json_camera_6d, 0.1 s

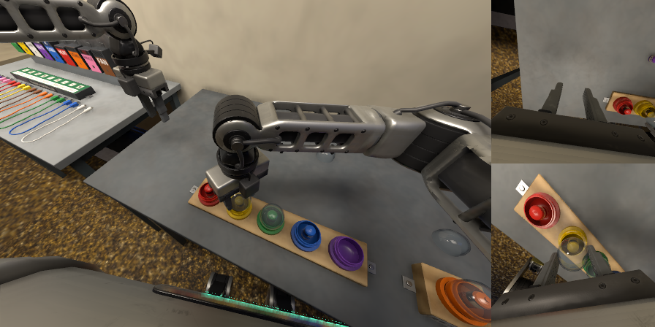R -14 79 385, 0 64 77, 82 -44 37, 53. L -250 -140 467, 0 64 77, 89 36 -29, 40. Base. Head 10 51. Camera 430, 0 -63 -77
{"right": {"position": [-0.014, 0.079, 0.385], "rotation": [-0.576, -0.632, 0.518, 0.817, -0.443, 0.369], "gripper": 0.053}, "left": {"position": [-0.250, -0.140, 0.467], "rotation": [0.461, -0.684, 0.565, 0.887, 0.358, -0.290], "gripper": 0.040}, "base": [0.000, 0.000, 0.000], "head": [0.176, 0.884]}

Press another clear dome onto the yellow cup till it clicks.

{"right": {"position": [-0.017, 0.085, 0.400], "rotation": [-0.576, -0.632, 0.518, 0.818, -0.443, 0.368], "gripper": 0.050}, "left": {"position": [-0.250, -0.140, 0.468], "rotation": [0.461, -0.684, 0.565, 0.887, 0.358, -0.290], "gripper": 0.040}, "base": [0.000, 0.000, 0.000], "head": [0.173, 0.883]}
